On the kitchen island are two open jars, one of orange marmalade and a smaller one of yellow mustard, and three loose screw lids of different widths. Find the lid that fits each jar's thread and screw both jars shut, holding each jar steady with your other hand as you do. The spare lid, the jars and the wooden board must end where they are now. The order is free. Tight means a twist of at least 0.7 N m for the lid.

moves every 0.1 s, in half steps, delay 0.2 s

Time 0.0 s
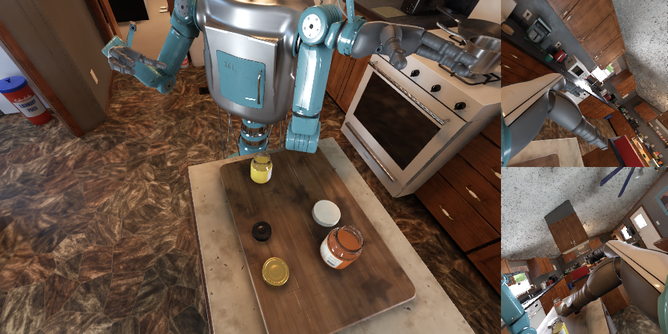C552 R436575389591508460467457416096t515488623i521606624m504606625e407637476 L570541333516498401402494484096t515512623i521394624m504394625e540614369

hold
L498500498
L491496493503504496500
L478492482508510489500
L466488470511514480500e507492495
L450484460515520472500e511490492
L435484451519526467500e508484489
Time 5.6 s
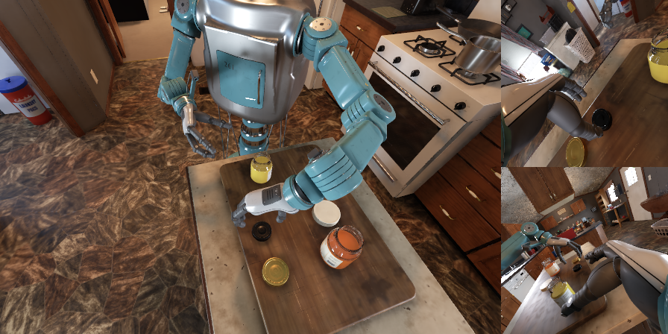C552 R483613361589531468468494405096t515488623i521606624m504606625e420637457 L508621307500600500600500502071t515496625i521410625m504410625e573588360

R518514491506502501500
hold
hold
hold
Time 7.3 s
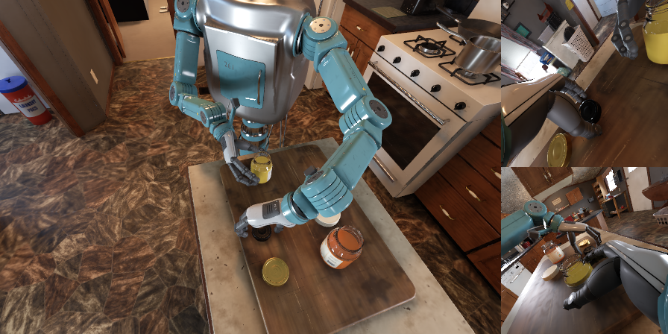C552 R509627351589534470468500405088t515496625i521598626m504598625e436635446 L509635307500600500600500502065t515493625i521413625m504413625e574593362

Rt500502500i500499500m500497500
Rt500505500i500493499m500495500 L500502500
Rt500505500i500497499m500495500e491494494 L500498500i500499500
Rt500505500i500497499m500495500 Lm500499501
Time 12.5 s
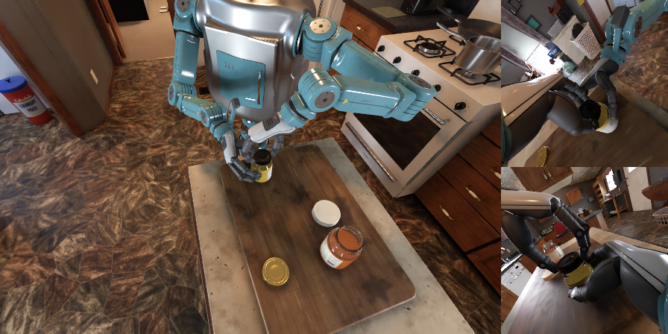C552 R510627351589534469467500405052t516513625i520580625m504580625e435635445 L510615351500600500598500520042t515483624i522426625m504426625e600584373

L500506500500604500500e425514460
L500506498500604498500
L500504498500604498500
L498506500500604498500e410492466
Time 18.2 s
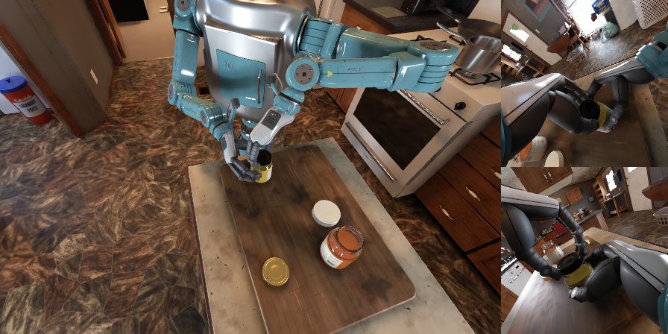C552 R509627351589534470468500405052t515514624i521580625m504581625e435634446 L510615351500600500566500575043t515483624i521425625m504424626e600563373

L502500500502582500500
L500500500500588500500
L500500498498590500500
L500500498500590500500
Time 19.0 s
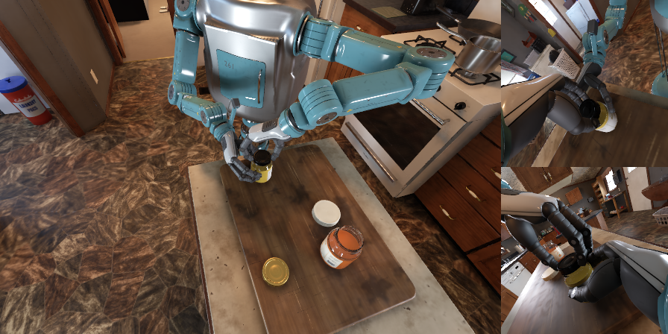C552 R510627351589534469467500405052t516514624i521580625m504580625e435634446 L510616351501600500598499482042t517482624i522425625m504425625e598566372

L500500500500598500500
L500500500500598500500e418492467
L500500500498586500500
L500500500498550498500
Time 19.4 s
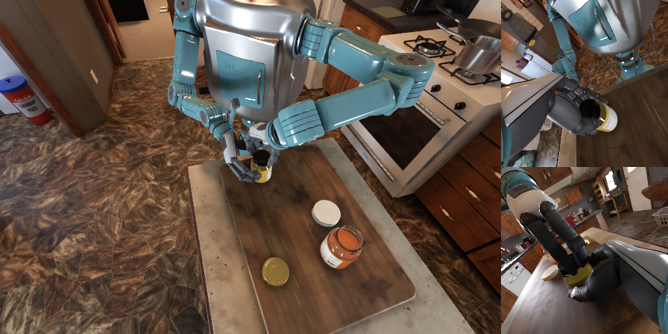C552 R509627350589534469467500406051t516514624i520580625m504580625e435635445 L510616351500600500562501421041t518482624i522425625m504425625e584566363

Rt500538489i500475495 Lt494465489m501513496
hold
Lt491465489i499524493
L500500500500504500500t496477495i499516497m501508498
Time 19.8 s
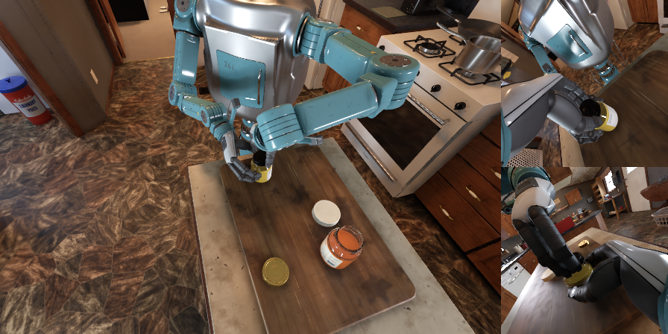C552 R509627351589534469466500406051t517513625i520580625m504580625e436635446 L510616350500600500528500404040t522481624i521426625m503426625e574565360

Lt498495499i500504499m501502499
Lt500501500i501499500m500499500
Lt499501500i501499500m500498500
Lt499502500i500498500m500498500
Lt499502500i500498500m500498500
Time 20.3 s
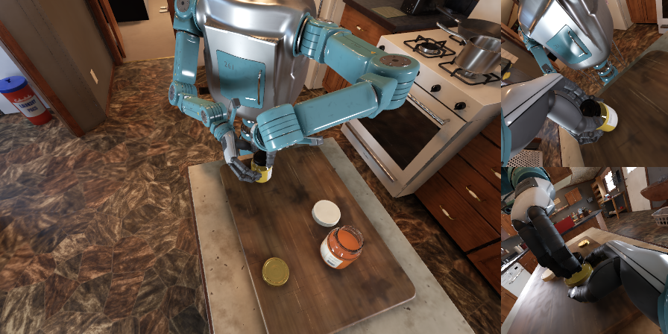C552 R510627351589534469467500406051t517513624i521580625m504580625e436634446 L510616351500600501527501404042t524483624i521425625m503426625e574565360

Lt497506500i500494500m500494500
Lt495509500i500490500m501490500
Lt494507500i500493500m501492500
hold
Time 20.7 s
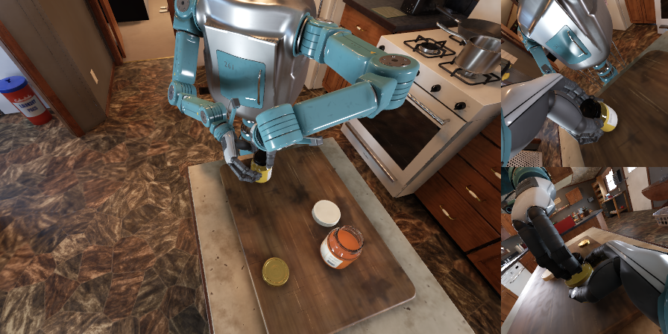C552 R509627351589534469467500405052t515514624i521580625m504581625e435634445 L510616350500600500526500404050t522486624i521421626m503422625e574565360

Lt497501500
Lt498500500
L500500502500486500500
L500502502498446500500
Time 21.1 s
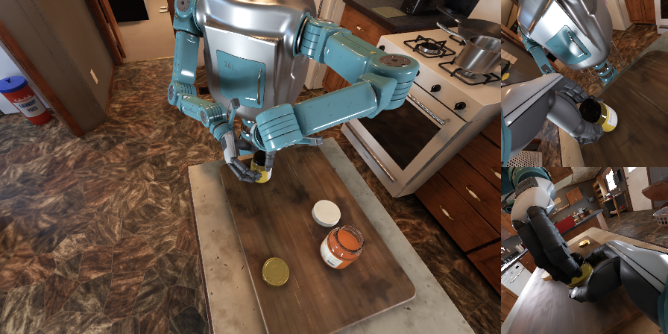C552 R509627351589534470468500405052t515514624i521580625m504581625e435634445 L510616350500600500526500403064t517493624i521414626m504414625e574565360

L502500500498408500500e579500529
L502500500500392500500
L500500502502392502500
L498500502502394502500e578500545
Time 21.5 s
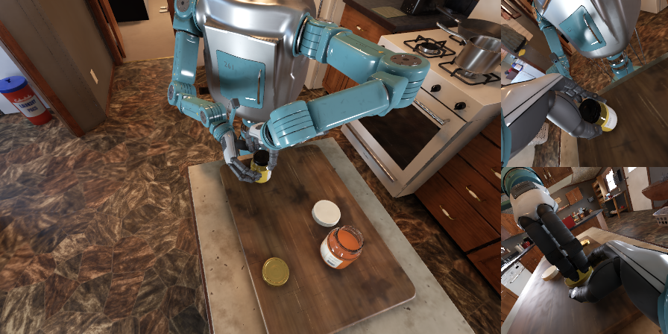C552 R509627351589534470468500405052t515514624i521580625m504581625e435634445 L510616350501600499559499419064t516493624i521414626m504414625e583565363

L500498502500404502500
L499498504500444502500
L498498502502482502500
hold
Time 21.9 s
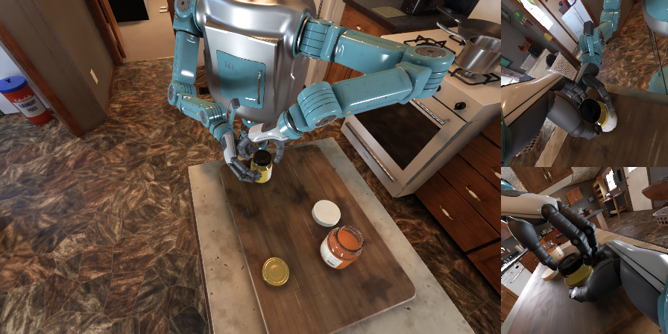C552 R509627351589534470468500405052t515514624i521580625m504581625e435634445 L510616351500600499599499484064t515493624i521414626m504414625e599565372

hold
L502500500500500500500t500496500i500503500m500503500
Lt500491500i500508500m500509500
Lt500488500i500512500m500512500
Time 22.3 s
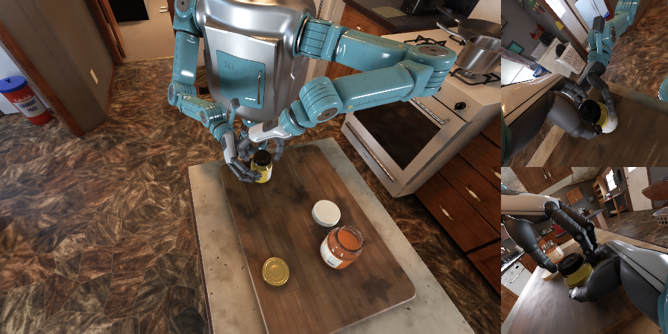C552 R509627351589534470468500405052t515514624i521580625m504581625e435634445 L510616351499600500600501492064t515493624i521414626m504414625e600566373

Lt500489500i500512500m500512500
Lt500501500i500504500m500503500
Lt500490499i499504499m500501499
Lt501475495i499513497m500505498
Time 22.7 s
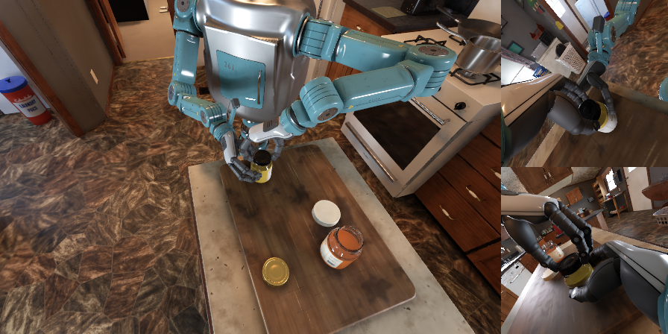C552 R509627351589534470468500405052t515514624i521580625m504581625e435634445 L510616351500600500600500492046t516485624i521423626m504424625e600566373

Lt503463489i499521494m501510496
L500500500500504500500t503466490
L498500500500520500500t503464488i499525493m501514496
L498500500500536500500
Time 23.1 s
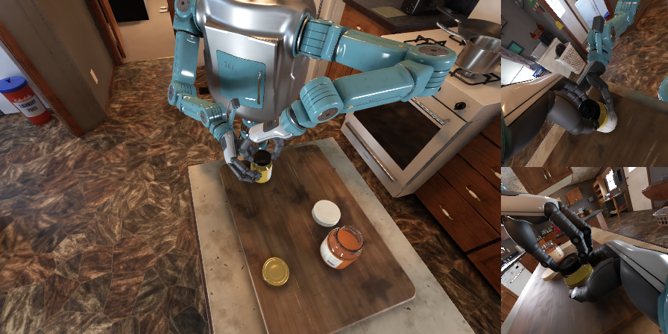C552 R509627351589534470468500405052t515514624i521580625m504581625e435634445 L510616351500600500600500492042t515482624i521425625m504425625e600566373

L500500500500544500500
L500500502500542500500t499464488
L500500502500526500500t495464489
L500500500500510500500
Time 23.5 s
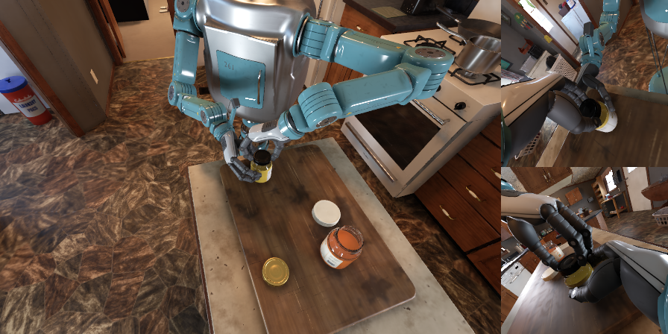C552 R509627351589534469467500406052t515514624i521580625m504580625e435635446 L510616351500600500597500475041t520482624i521425625m503426625e597566371

Lt493465489
Lt492465488
L500500502500504500500
L500500502500514500500t491465488
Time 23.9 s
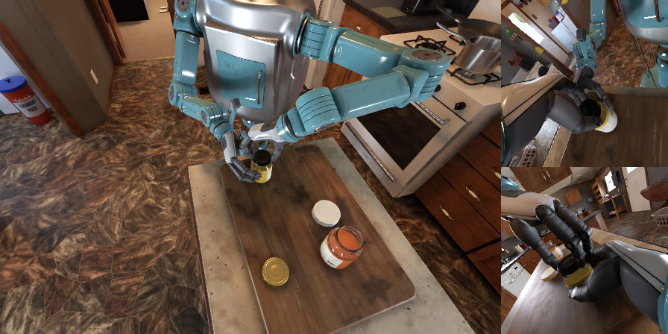C552 R509627351589534469466500406051t516513624i521580625m504580625e436635446 L510616351499600500592501461040t522481624i520425625m503426625e595566369

L500500500500520498500e487494492
L500500500500516498500t490465488
hold
hold
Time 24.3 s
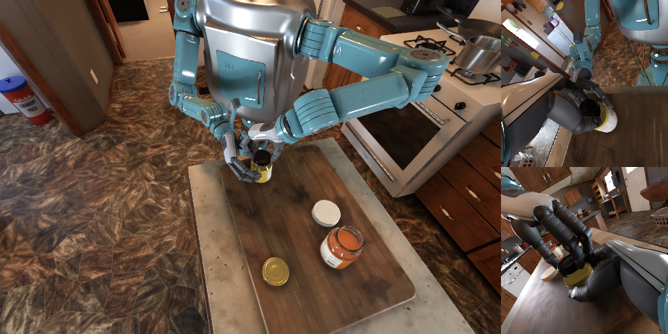C552 R509627351589534468466500406051t516513624i521580625m504580625e436635446 L510616351500600500589500454040t522481624i520425625m503426625e594566368

Lt490465488
L500500500500504500500
L500500500500512500500
L500500500500520500500
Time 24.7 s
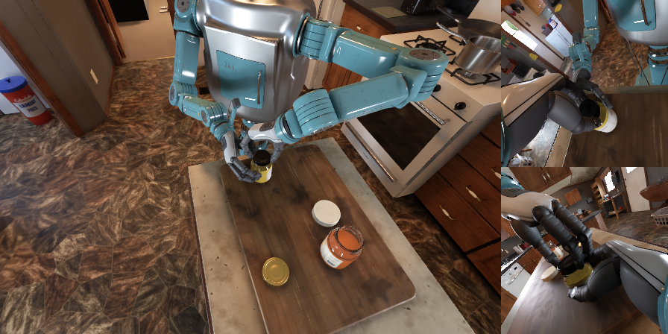C552 R509627350589534468466500406051t516513625i521580625m504580625e436635446 L510616351500600500588500452041t520481624i520425625m503426625e593566368

L498500500500516500500t490465488m502514496
hold
hold
L500500500500512500500
